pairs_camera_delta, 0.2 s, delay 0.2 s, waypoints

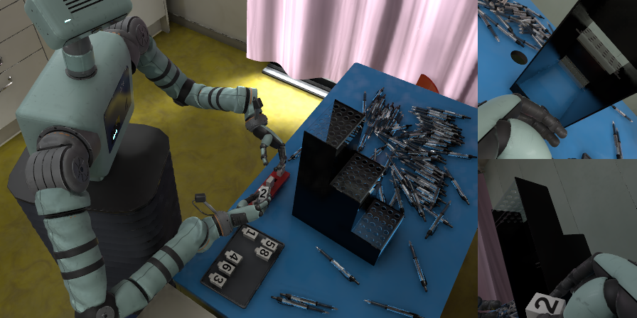R 62 96 1184, 52 -48 70, 82 5 -57, 9, tips 13 24 104, 12 55 105, 6 37 53. L 90 14 1231, -11 88 -47, -87 -31 -39, 25, tips 13 -20 104, 17 -58 105, 3 -58 105. Base. Camera 1081, -1 -65 -76

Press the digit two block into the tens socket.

R: position x=+13 y=-30 z=+2 rotation rx=+9.0 ry=+15.3 rz=+11.6 grip=-9 thumb thumb_x=+2 thumb_y=+16 thumb_z=-5 index index_x=+3 index_y=-16 index_z=-5 middle middle_x=+0 middle_y=+0 middle_z=+0 | L: position x=-5 y=-2 z=-15 rotation rx=-5.6 ry=-20.0 rz=-3.1 grip=+1 thumb thumb_x=+0 thumb_y=+0 thumb_z=+0 index index_x=+0 index_y=+0 index_z=+0 | base forward=+0 left=-1 turn_left=+0.0
